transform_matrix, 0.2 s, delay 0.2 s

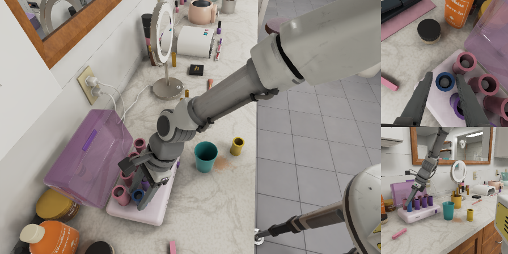R 440 516 966, 0 52 -85, 100 0 0, 42. Camera 223 501 1484, 51 -34 -79, -54 -84 1
matrix: -0.001 1.000 -0.001 0.440 0.852 0.002 0.524 0.516 0.524 -0.001 -0.852 0.966; gripper: 0.042

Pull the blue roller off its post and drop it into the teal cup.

matrix: -0.001 1.000 -0.001 0.440 0.852 0.001 0.524 0.516 0.524 0.000 -0.852 0.966; gripper: 0.000
